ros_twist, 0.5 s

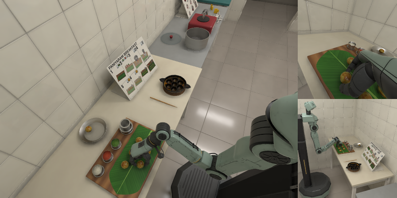R 491 157 37, -15 31 -94, 89 45 0, 26, tips 20 25 149, 20 86 150, 8 54 76, -14 51 67. Base. Camera 305 324 950, 31 -51 -80, -88 -46 -4

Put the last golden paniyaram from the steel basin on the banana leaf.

twist: {linear: {x: 0.000, y: 0.000, z: 0.000}, angular: {x: 0.00, y: 0.00, z: 0.00}}
gripper: {position: 0.031}
thumb: {thumb_x: 0.000, thumb_y: -0.004, thumb_z: 0.000}
index: {index_x: 0.000, index_y: 0.005, index_z: 0.000}
middle: {middle_x: 0.000, middle_y: -0.002, middle_z: 0.025}
ring: {ring_x: 0.000, ring_y: -0.005, ring_z: 0.022}
cmd_vel: {linear: {x: 0.000, y: 0.000}, angular: {z: 0.000}}
